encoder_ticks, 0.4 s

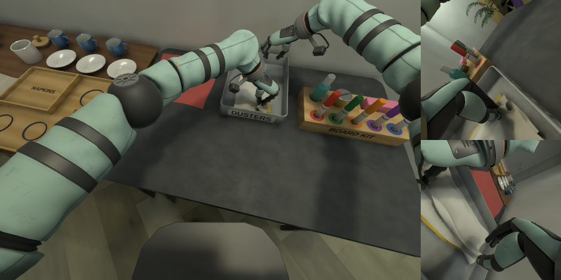R joints 85 49 -60 53 125 -68 -51, 716 -214 92, 31 -8 -95, 23 97 0, 26, tips 13 20 105, 18 58 105, 4 58 105. L joints 96 4 -71 37 130 -68 -45, 562 -175 29, 8 -4 -100, 22 97 -2, 0, tips 10 -30 106, 14 -41 105, 2 -40 106. Torso joints 172. Base. Head 0 49. Camera 183 -2 468, 48 0 -88, 0 -100 0
3017,2605,1363,2645,3472,1274,1465,26,13,20,105,18,58,105,4,58,105,3137,2091,1245,2465,3524,1270,1536,0,10,-30,106,14,-41,105,2,-40,106,172,0,0,2048,2049,2603

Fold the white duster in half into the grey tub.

3017,2605,1363,2645,3473,1274,1465,26,13,20,104,17,59,105,4,59,105,3125,2104,1259,2496,3519,1300,1524,0,14,-50,99,17,-29,100,4,-33,103,172,0,0,2048,2050,2603
